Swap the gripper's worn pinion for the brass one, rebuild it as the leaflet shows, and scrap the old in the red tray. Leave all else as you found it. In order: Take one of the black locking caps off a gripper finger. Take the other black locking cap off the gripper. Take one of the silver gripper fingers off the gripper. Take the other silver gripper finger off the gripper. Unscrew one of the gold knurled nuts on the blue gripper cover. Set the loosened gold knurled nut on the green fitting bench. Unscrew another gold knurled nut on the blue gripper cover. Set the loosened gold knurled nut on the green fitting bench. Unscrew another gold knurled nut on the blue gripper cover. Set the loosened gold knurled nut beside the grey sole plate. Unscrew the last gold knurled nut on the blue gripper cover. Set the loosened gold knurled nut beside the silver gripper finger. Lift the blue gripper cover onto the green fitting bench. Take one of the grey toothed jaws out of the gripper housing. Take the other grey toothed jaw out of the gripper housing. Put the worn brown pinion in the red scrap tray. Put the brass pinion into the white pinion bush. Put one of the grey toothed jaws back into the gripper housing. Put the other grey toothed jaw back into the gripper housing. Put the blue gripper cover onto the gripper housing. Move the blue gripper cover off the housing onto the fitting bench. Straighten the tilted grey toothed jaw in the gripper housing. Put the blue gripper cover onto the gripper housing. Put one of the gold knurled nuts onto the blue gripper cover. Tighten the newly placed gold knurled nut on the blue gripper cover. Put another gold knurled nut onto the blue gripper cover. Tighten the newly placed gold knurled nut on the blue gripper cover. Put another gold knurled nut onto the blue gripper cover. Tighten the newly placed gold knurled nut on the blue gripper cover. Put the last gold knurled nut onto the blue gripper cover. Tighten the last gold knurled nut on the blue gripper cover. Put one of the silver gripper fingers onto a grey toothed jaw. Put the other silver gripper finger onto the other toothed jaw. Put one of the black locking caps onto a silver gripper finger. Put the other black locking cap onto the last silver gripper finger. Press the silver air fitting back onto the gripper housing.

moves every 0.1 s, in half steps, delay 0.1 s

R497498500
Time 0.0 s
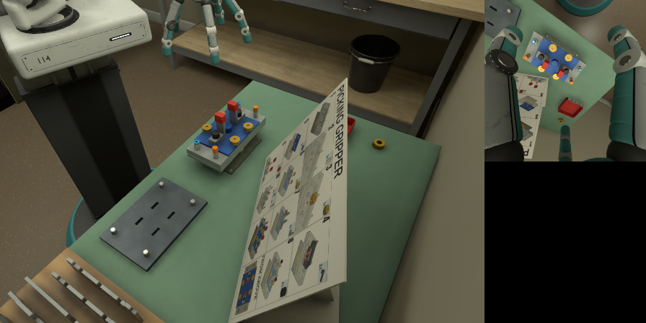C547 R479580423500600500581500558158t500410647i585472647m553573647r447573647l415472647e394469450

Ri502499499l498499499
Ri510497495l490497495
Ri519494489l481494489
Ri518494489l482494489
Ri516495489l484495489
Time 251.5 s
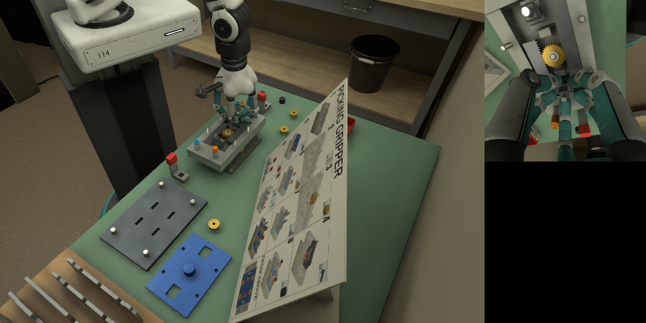C547 R496634424502600500525499597025t500479647i519493647m512517646r488517647l480493646e454480441

R497484500
R497470497t500498500i502500500m501501500r499502500l498500500
R494462483t500497500i503499500m502502500r498503500l497500500
R488460464r498502500
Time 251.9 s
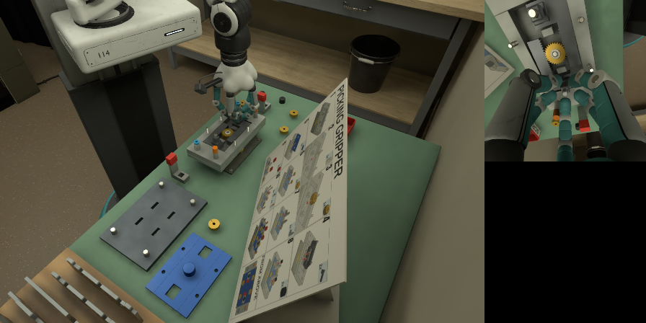C547 R495630423503600500525499597026t500479647i520493647m513517646r488517647l480493646e451478443

R479462428
R473466398m500501500
R470476384
R470486384499500501500
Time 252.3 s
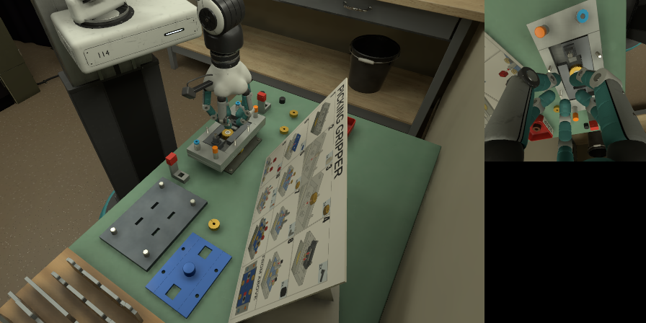C547 R491622406503600501525499597030t500477647i522493647m514519646r486519647l478493646e443475439

R473494398
R479498423
R492498473499500501500
R499500510
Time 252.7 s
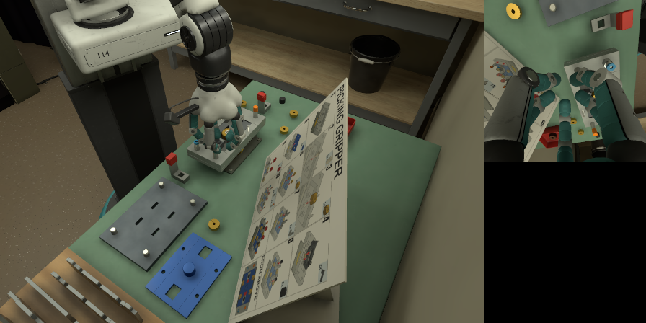C547 R487621386502600501525499597031t500477647i522493647m514519646r486519647l478493646e442478430

R492502473
R478506413499502501500
R469512381
R468516379
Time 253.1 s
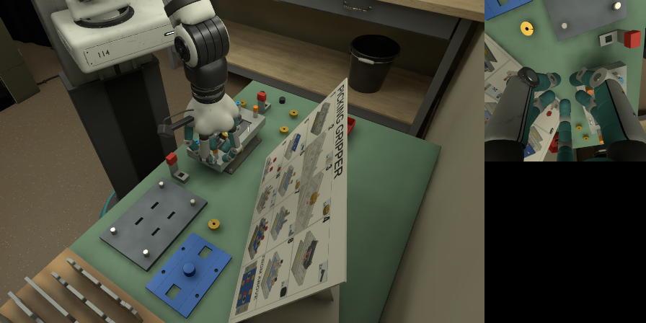C547 R484622375501600500526499597031t500477647i522493647m514519646r486519647l478493646e442480426

R468524385
R468532388
R470540389499500501500
R473546395
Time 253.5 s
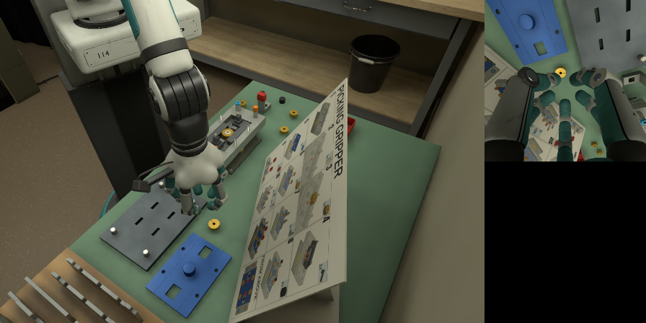C547 R478628352501600501526499597031t500477647i522493647m514519646r486519647l478493646e443489410

R476544406
R479534423
R484522447
R489514468
